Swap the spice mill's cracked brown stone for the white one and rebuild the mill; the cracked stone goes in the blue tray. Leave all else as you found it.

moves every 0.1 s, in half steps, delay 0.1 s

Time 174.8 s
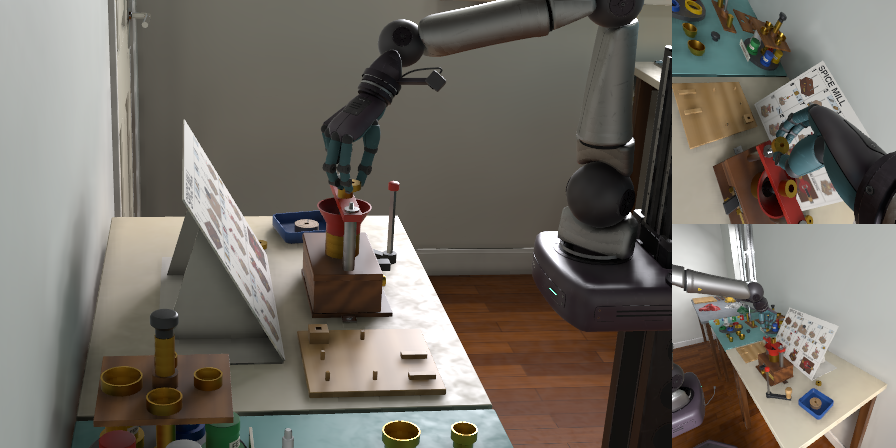C520 R514638677500600500430500429020t515530623i524566625m505565625r490543556l478542551e617565707

R502512502
hold
hold
hold
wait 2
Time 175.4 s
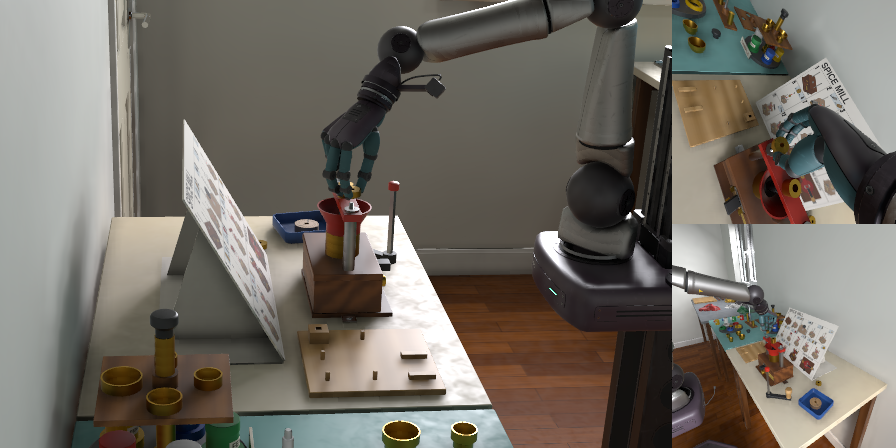C520 R514641677500600500430500429020t515530623i524566625m505565625r490543556l478542551e616565706

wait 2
R502504502
R504508504
R504510504
R502508504
R502506502
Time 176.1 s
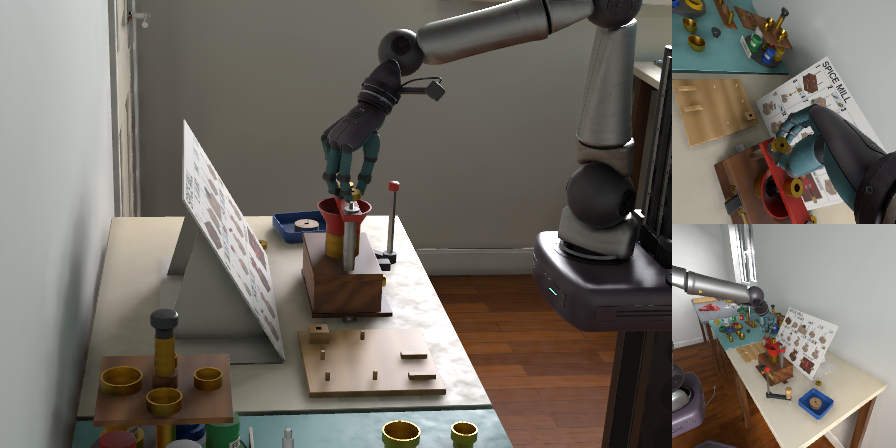C520 R515642677500600500430500429020t515530623i524566625m505565625r490543556l478542551e616565706

R502506502
R502506500
R502508502
R502508502t504529488i496482494
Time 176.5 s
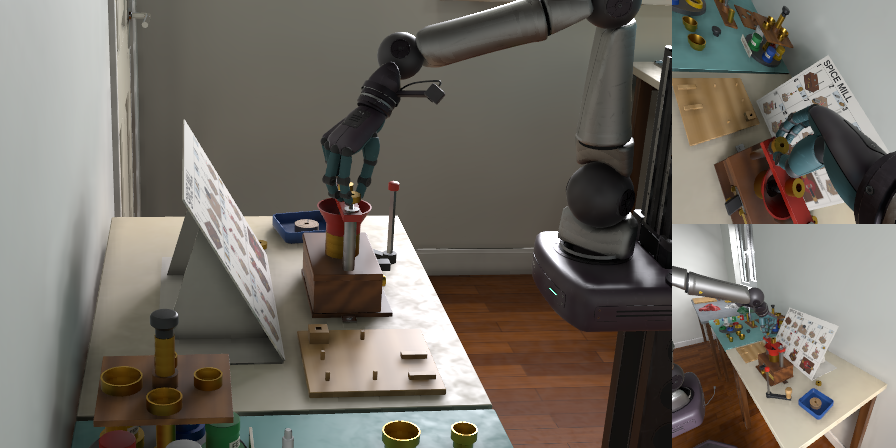C520 R515643677500600500430500429020t515530623i524566625m505565625r490543556l478542551e615565706

R502506502
R502504500
hold
Rt503531486i499480492m501485493
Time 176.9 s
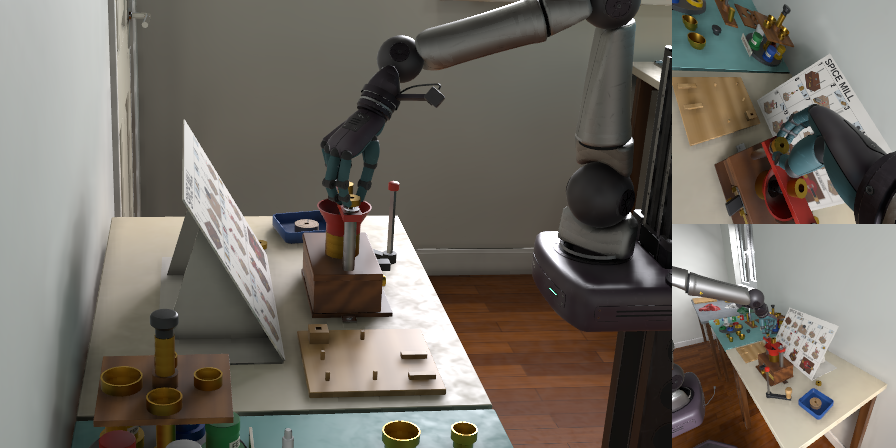C520 R515645677500600500430500429020t516530624i522566625m505565625r490543556l478542551e615565706

R502498502
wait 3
R502498484t500517494i498490497m499493497
R499498468t499500500i500499500m500499500
R495498453t500498500i500503500m500502500
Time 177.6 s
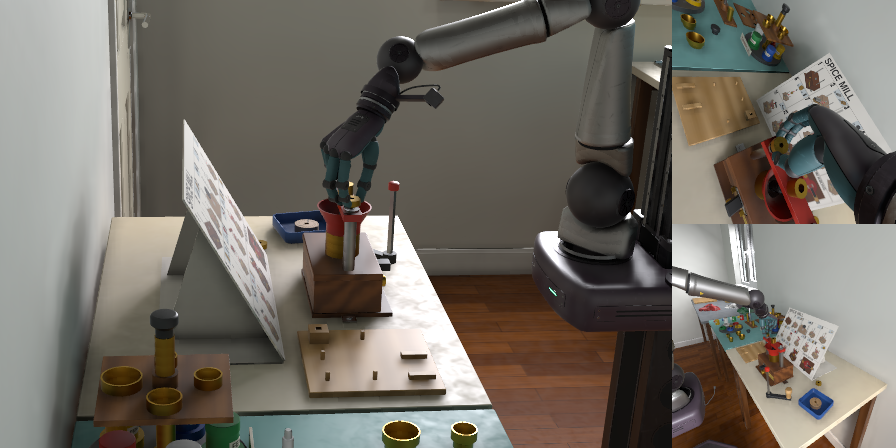C520 R514645677500600500429500429021t516528624i524565624m506564624r490543556l478542551e615566705

R487500446t501499499i501506500m501505500
R475502453t502500499i500508501m500507501r500499502l500499501
R465502468t500503499i500504501m500506501r500497503l501497503
R459500490t497504500i500502501r500498506l500499504e465512464
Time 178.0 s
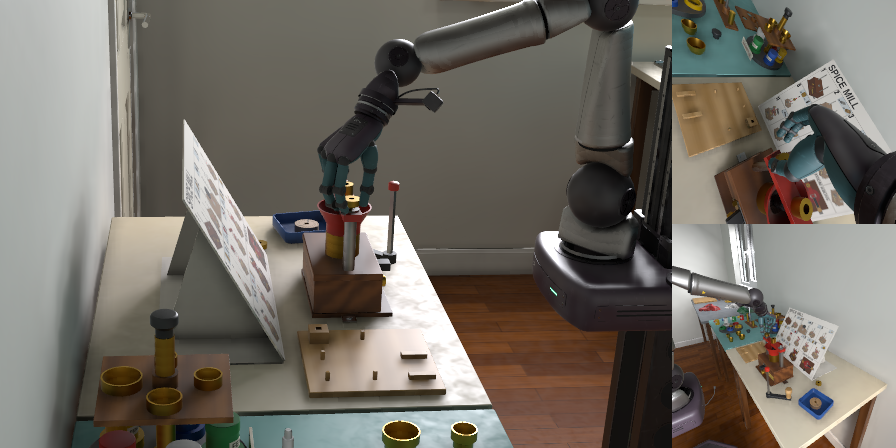C520 R513645669500600500430500429035t518518624i524570625m507568624r490542556l478542551e613566703

R461498510i500501500r500499504l500499503
R469498529t494504500m500501500r500500503l501500506
R482498542t493501500r500500502
R501500546t493498500r500500502
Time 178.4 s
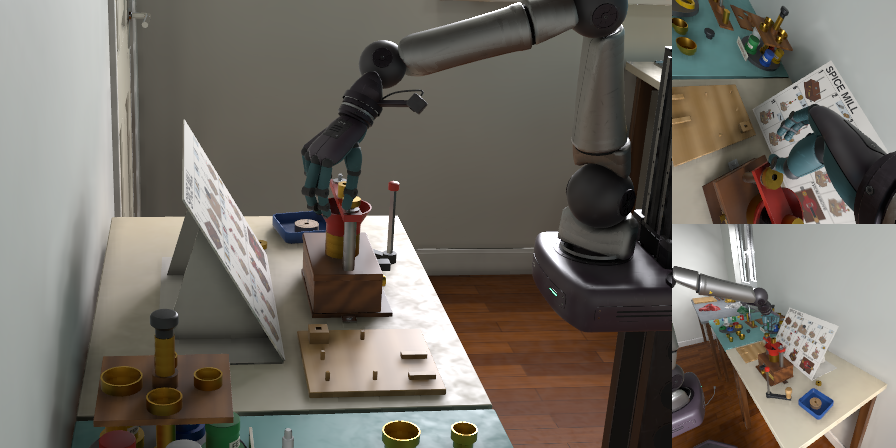C520 R506645669500600500430500429031t518526624i524572625m507572625r490540562l479539557e607568698

R518500542t494495500r500500502
R535500528t496492500r500500502
R543500512t499490501r500500502
R541500490t502490501r500500502
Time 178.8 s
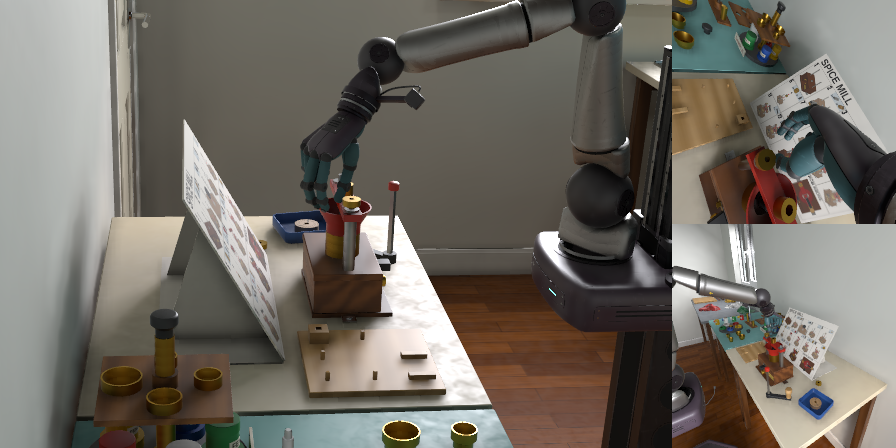C520 R507645675500600500430500429029t510528623i524572625m507572625r490540564l479540559e609567700

R535500473t506492502
R518500462t509496501
R500500458t511502501
R480500464t510507500
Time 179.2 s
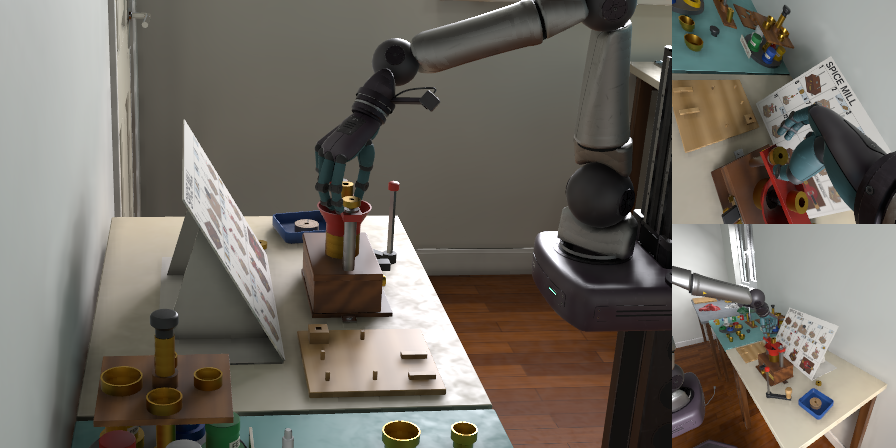C520 R513645672500600500430500429047t510510624i524572625m507572625r490540566l479540559e613566703

R466500476t507512500
R460500498t502514500
R462498516t498513499
R474498536t494509499
